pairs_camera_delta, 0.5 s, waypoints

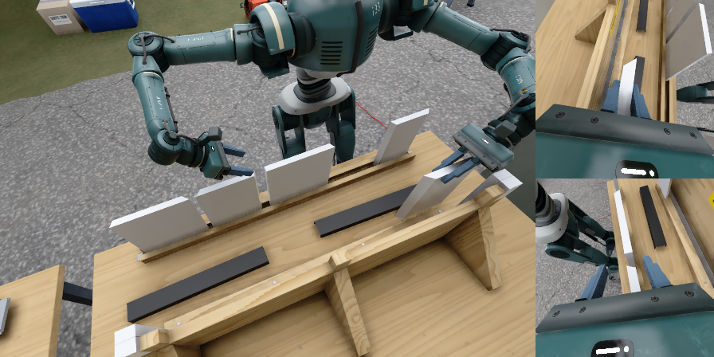R -64 -44 672, 76 11 64, 35 75 -55, 62. L 432 -10 610, -63 64 44, -36 -74 57, 19. Base. Camera 803, -8 -57 -82

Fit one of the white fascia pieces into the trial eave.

R: position x=+0 y=+0 z=+0 | L: position x=+11 y=+14 z=-11 rotation rx=-0.1 ry=+0.0 rz=-0.3 grip=-18 | base forward=+0 left=+0 turn_left=+0.0
